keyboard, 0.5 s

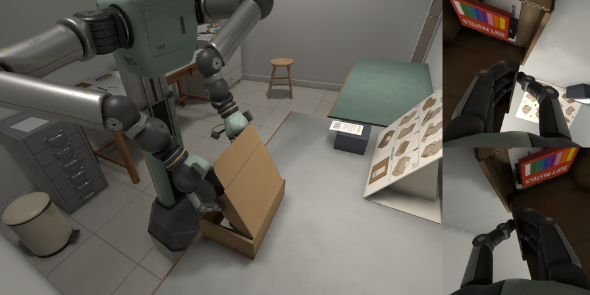R -39 451 399, 59 79 -19, 57 -24 78, 0, tips 0 -9 143, 23 5 146, 0 6 146, -23 7 146. L 67 452 584, 46 79 -41, 40 23 89, 0, tips 0 8 144, 23 -5 146, 0 -7 146, -23 -9 146. Base. Camera 1388, -5 58 81, 100 9 0

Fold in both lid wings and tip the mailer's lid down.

R> a19 f34 w7 k7 q8 l17 thumb 0 -1 1 L> a16 f34 w13 k12 e9 l14
